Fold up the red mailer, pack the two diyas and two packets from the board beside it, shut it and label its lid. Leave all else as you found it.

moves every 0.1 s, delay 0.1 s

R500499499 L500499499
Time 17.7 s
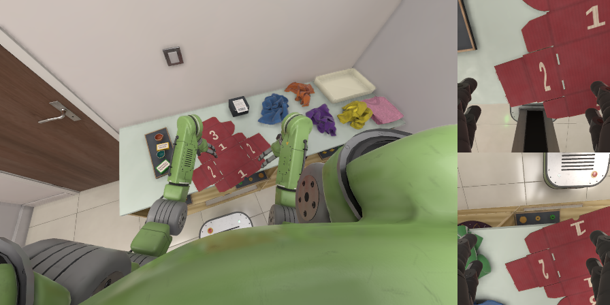C562 R557664328500600500404500473126t518426647i518574647m482574647r482426647e544625256 L466673335500600500596500527126t518574647i518426647m482426647r482574647e454626261 E484562

L500499499
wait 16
R502500500500499498500 L496500500501499501500t500499500i500501500m500501500r500499500
R513501507500492490500t500506500i500494500m500494500r500506500 L477499504504496507500t500494500i500506500m500506500r500494500
R525502515501484481500t500512500i500489500m500489500r500511500e502498508 L457498508507492513500t500488500i500512500m500512500r500488500
R531500522501479476500t500511500i500489500m500489500r500511500e502499509 L445496510508490516500t500489500i500511500m500511500r500488500
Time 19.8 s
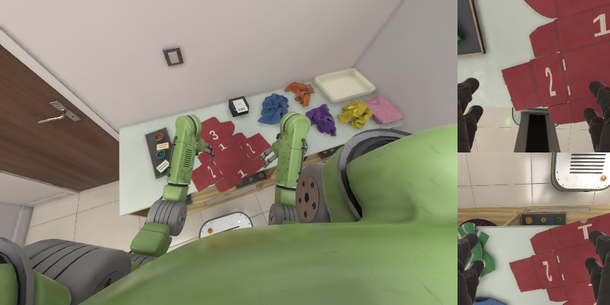C562 R561664330509600500406508466124t518430647i518570647m482570647r482430647e544625257 L460673337494600503595505531124t518570647i518430647m482430647r482570647e454627260 E484562

R530497525501478474500t500509499i500489499m500489499r500510499 L443495510509490517500t500491500i500511500m500511500r500489500
R527492528501478474500t500506500i500489500m500489500r500511500 L443493508509490518500t500494500i500511500m500511500r500489500
R523488530500478474500t500505500i500489500m500489500r500511500 L443491506509491518500t500495500i500511500m500511500r500489500
R520484532500478475500t500505500i500488500m500488500r500512500 L444487504509491518500t500495500i500511500m500511500r500489500
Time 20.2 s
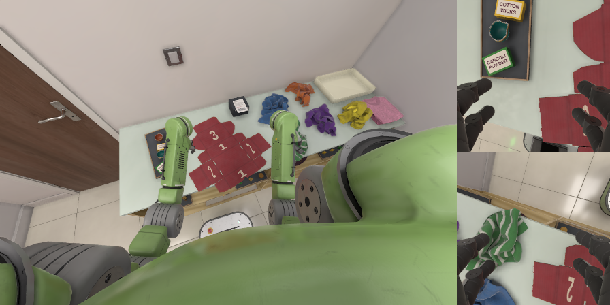C562 R574663341542591508429538440097t518442647i518555647m482555647r482444647e545626261 L436671341470595512586521545097t518558647i518445647m482445647r482555647e451628258 E484562

R515482534500478475500t500507500i500489498m500489498r500511498 L444485503509492518500t500493500i500511497m500511497r500489497
R510478536500479474500t500508500i500489493m500489493r500511493 L445482501509492519500t500492500i500511493m500511493r500489493
R505475537500479474500t500509500i500488487m500488487r500512487 L446480498509492519500t500492500i500512487m500512487r500488487
R499472539500478474500t500509497i500488486m500488486r500512486 L447477496509492519500t500491497i500512487m500512487r500488487
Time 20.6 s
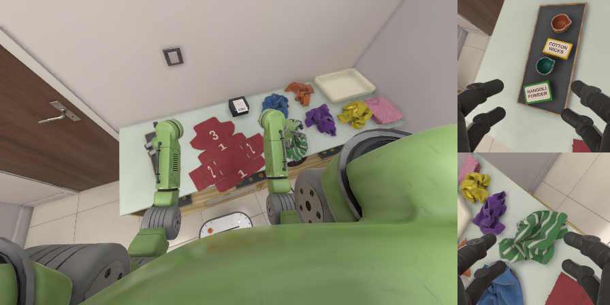C562 R581655356566571523467555423073t518451647i518540642m482540642r482460642e544627266 L413664343446582519573535558073t518549647i518460642m482460642r482540642e449630256 E484562

R494471539499478474500t500509494i500489491m500489491r500511491 L448475495508493520500t500491494i500511491m500511491r500489491
R487469540499478474500t500509490i500490496m500490496r500511496 L450472493508494520500t500491490i500511496m500511496r500490496
R482468539499479474500t500511487i500490499m500490499r500510499 L452469491508494520500t500490487i500509498m500509498r500491498
R476468538499479475500t500511490i500494499m500494499r500506499 L454467489507495521500t500489489i500506499m500506499r500494499
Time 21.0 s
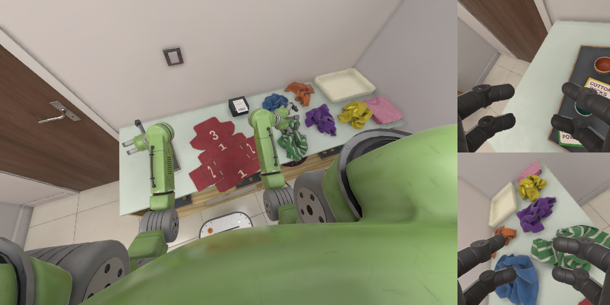C562 R578642373577546544513557419047t518463639i518526631m482526631r482474631e543628270 L391653341425563521557545569047t518537639i518474631m482474631r482526631e448631254 E484562

R473468537500479475500t500508494i500496499m500496499r500504499 L456465489506495522500t500491494i500504500m500504500r500496500
R472466535501480475500t500506498i500498500m500498500r500502500 L458462487506496522500t500493498
R473464534502481475500t500507499 L461460487506497522500t500495500
R477461532504481475500t500504499i500498499m500498499r500502499 L468459493504501523500t500495500i500501500m500501500r500499500
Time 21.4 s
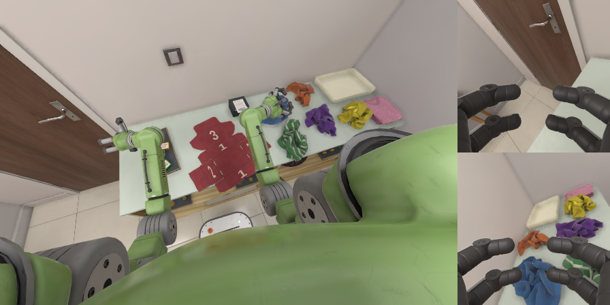C562 R567628389574519565552544427031t518474631i518521631m482521631r482479631e541628274 L373638337409536520538552577031t518526630i518479631m482479631r482521631e446633251 E484562

R479457530505481474500t500506498i500492496m500492496r500508496 L475457502501505524500t500496500i500502499m500502499r500498499
R478458528505481473500t500500501i500499500m500499500r500501500 L485456515497511525500t500495498i500506497m500506497r500495497
R475460526505480473500t500503500i500496499m500496499r500504499 L494457525494515525500t500500499i500501500m500501500r500499500
R471464523505480473500t500500501i500504502m500504502r500496502 L502459533492518525500t500500501i500498501m500498501r500501501
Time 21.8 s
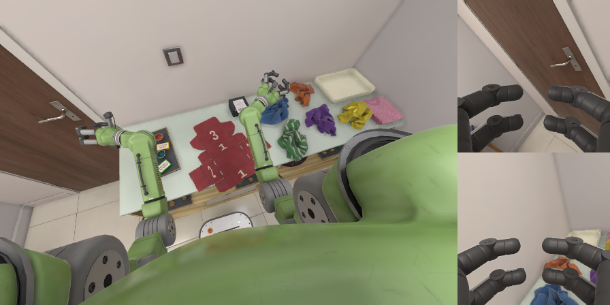C562 R557611403556491582582523447022t518479630i518517629m482517629r482483629e541629277 L363619341405505530526563573022t518520630i518482629m482482629r482518629e445634250 E484562

R470468519505482475500 L508460535491519525500
R480480511503488483500 L514463535490519526500
R492492503 L517469533490518524500
L512482520493512516500
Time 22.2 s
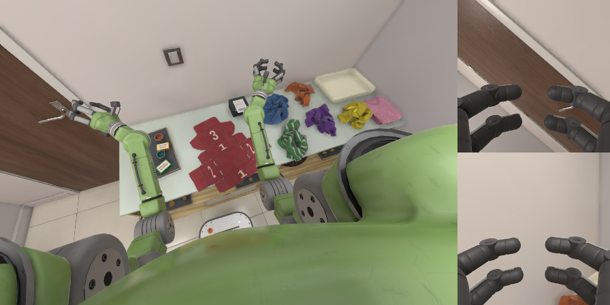C562 R547600410533474591594499465024t518479630i518520630m482520630r482480630e541629278 L367603356418479553517579558025t518521631i518480631m482480631r482520631e444634251 E484562

L505492507
hold
L501499499
hold
hold
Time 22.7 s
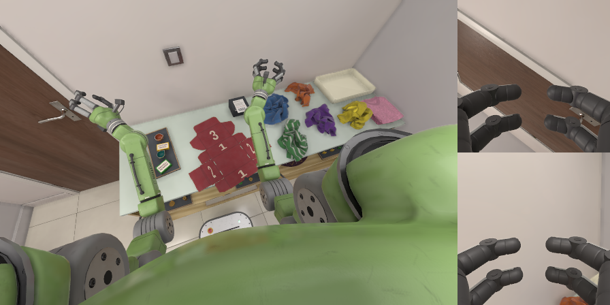C562 R547600410533474591594499466025t518479630i518520630m482520630r482480630e541629278 L370600360425474560514583554025t518521631i518479631m482479631r482520631e443634251 E484562

R501498499
R501497498 L500498498
hold
hold
hold
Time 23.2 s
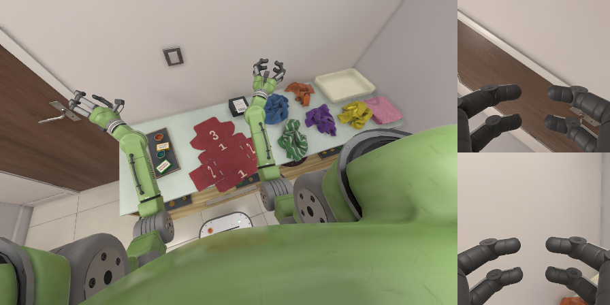C562 R547599409533474591594499466025t518479630i518520630m482520630r482480630e541629278 L370600359425474560514583554025t518521631i518479631m482479631r482520631e443634251 E484562

L501500499
R491497501500496495500 L507496505498504505500
R475492504500488485500 L518489514493511514500
R463491505499483478500 L528486521489517521500
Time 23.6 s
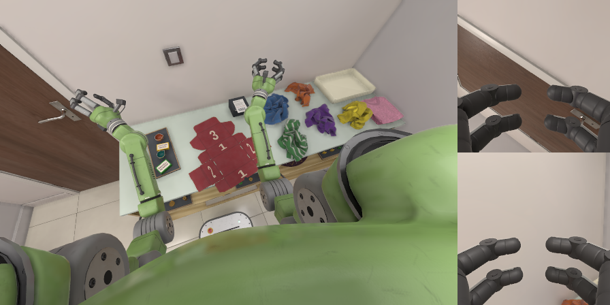C562 R544599410528472592595494469025t518479630i518520630m482520630r482480630e541629278 L372599361428471564512585551025t518521631i518479631m482479631r482520631e443634251 E484562

R459494504499481475500 L534488523488519523500
R458500501499480474500 L537494522488519524500
R458506498498479474500 L538499520487519524500
R460512495497480475500 L539506517487520523500
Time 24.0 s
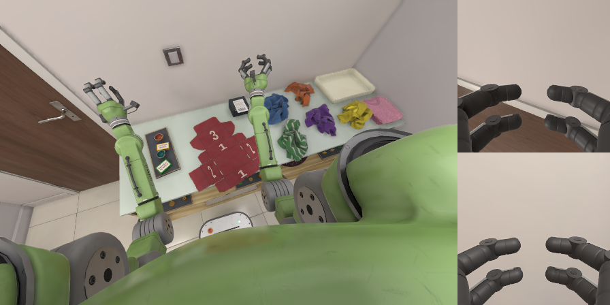C562 R526597412493470595592460495025t518479630i518520630m482520630r482480630e542629277 L386595371458465584493593535025t518521631i518479631m482479631r482520631e443634250 E484562

R461517492497480475500 L540511513487520523500e497500499
R463520489498479474500 L540516510486520523500
R465523486498480474500 L541520508486520522500
R466526486498481474500 L541525509485520519500
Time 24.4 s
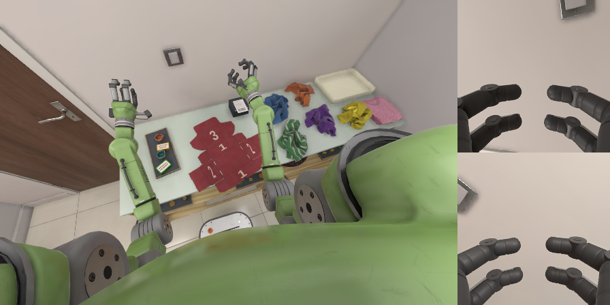C562 R509606409458483589570431520025t518479630i518520630m482520630r482480630e543629277 L403601377492475596471593522025t518521631i518479631m482479631r482520631e442634249 E484562

R466526488499482474500 L542527512484520517500
R466525489500482473500 L542531513482520515500
R467526489501482472500 L540534511480519514500
R471526488501482472500 L537537507478518513500
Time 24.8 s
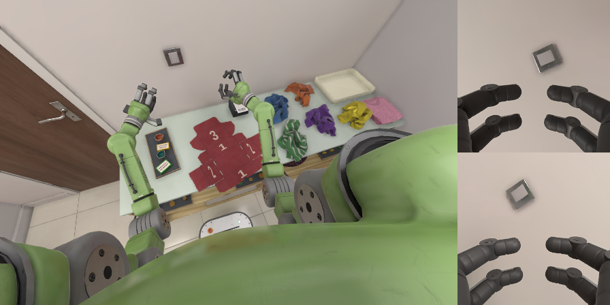C562 R495617404435504576533412533025t518479630i518520630m482520630r482480630e543629280 L421614383522499598454588511025t518521631i518479631m482479631r482520631e440632253 E484562

R475527487501482473500 L533539502477518514500
R480527485501483474500 L528540496476517514500
R484528484502482474500 L521540491475515515500
R489529484501482473500 L515540485474513515500
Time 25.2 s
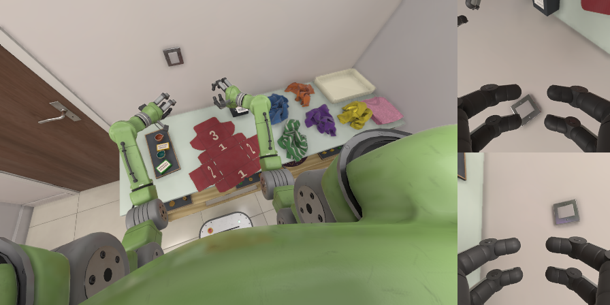C562 R484629398425530559490407534025t518479630i518520630m482520630r482480630e542626285 L435631382541535584439579497025t518521631i518479631m482479631r482520631e438628259 E484562

R493528484501482473500 L508537481474512516500
R498527483501482474500 L501535477473511517500
R503526483500481474500 L494530474473509518500
R508523484500481474500 L488524471474507518500
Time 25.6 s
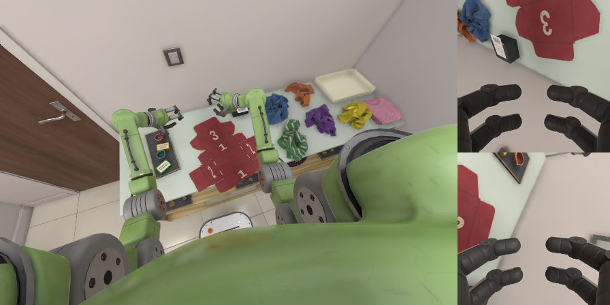C562 R482642391428557540448418524025t518479630i518520630m482520630r482480630e540624290 L437648374540571558421559482025t518521631i518479631m482479631r482520631e437623266 E484562

R511522484500481474500 L484519468474506519500
R515520484499482474500 L478513467474505520500
R520517485499482475500 L474508466475505521500
R524513486498481475500 L478504473480504517500
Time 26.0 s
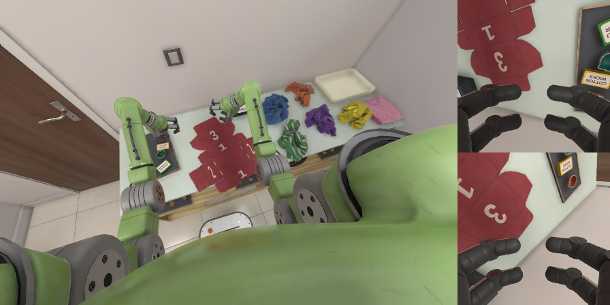C562 R488652385446581523418443506025t518479630i518520630m482520630r482480630e538620295 L428656360520595525407527473025t518521631i518479631m482479631r482520631e438617272 E484562

R527510487498481474500 L489501485
R529506488497481474500
R532503489497481474500
R525501491497485480500 L500499499
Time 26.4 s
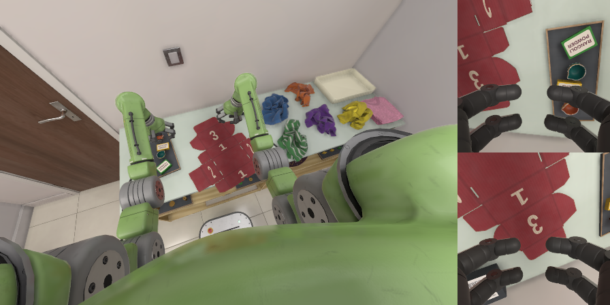C562 R500656379473596509405475483025t518479630i518520630m482520630r482480630e535615300 L424657354510599512404513473025t518521631i518479631m482479631r482520631e438614274 E484562

R513500495498492489500
hold
R501499499
hold
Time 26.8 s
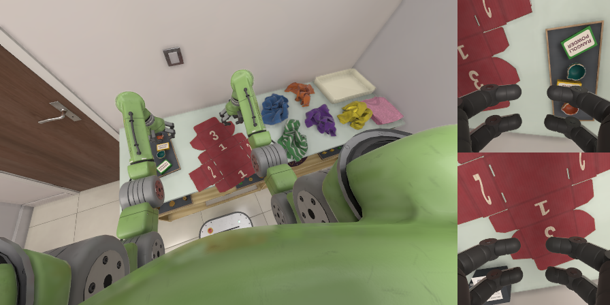C562 R506657378486599505404488473025t518479630i518520630m482520630r482480630e534613302 L424657355510599512404513473025t518521631i518479631m482479631r482520631e438614275 E484562

B499498501
B498491506
B495480512
L503498499500500501500 B492468519
B489459525
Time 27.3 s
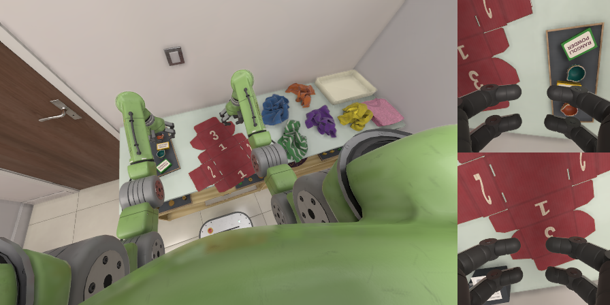C562 R507657378487599505404489473025t518479630i518520630m482520630r482480630e536613302 L425658355510599512405513473025t518521631i518479631m482479631r482520631e440614275 E484562

B488451530
B487445533
B486440536
B485438538
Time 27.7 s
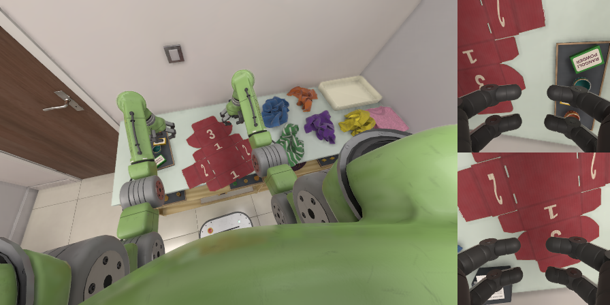C562 R506657378486599505404488473025t518479630i518520630m482520630r482480630e534613302 L424657355509599512404512474025t518521631i518479631m482479631r482520631e439614275 E484562

B486437539
B486439537
B487443535
B487448532
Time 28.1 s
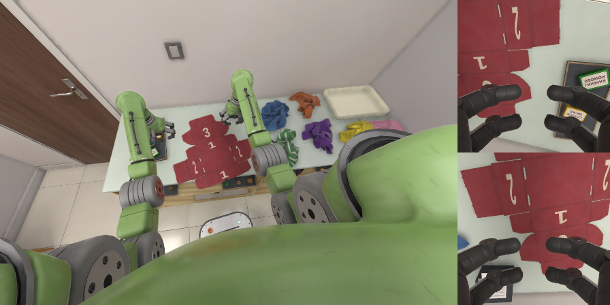C562 R506657378486599505404488473025t518479630i518520630m482520630r482480630e534613302 L423657355509599512404512473025t518521631i518479631m482479631r482520631e438614275 E484562

B489455528
B491464522
B494475515
B496485509
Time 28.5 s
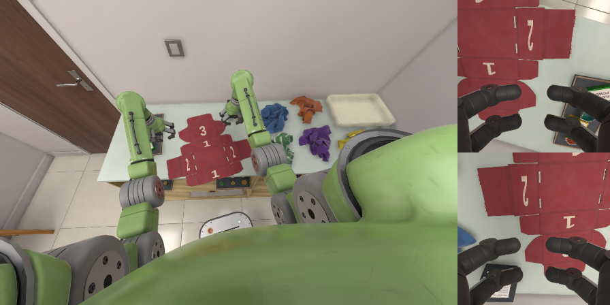C562 R505657378486599505404487473025t518479630i518520630m482520630r482480630e532613302 L423657355509599512404512473025t518521631i518479631m482479631r482520631e436614275 E484562

hold
hold
hold
hold
